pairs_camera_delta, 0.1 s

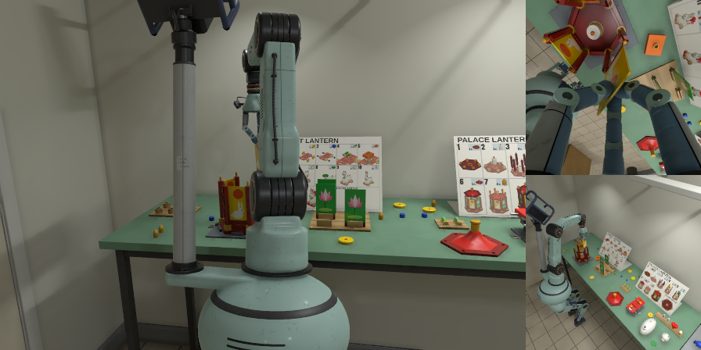R -16 -119 1343, 4 98 21, 95 -10 30, 0, tips 0 -9 147, 5 5 145, -6 4 146. Base. Camera 1274, -4 -98 -21

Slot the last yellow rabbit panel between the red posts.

position x=+0 y=+5 z=+1 grip=+2 thumb thumb_x=+0 thumb_y=+14 thumb_z=-8 index index_x=-15 index_y=-10 index_z=-11 middle middle_x=+15 middle_y=-11 middle_z=-11
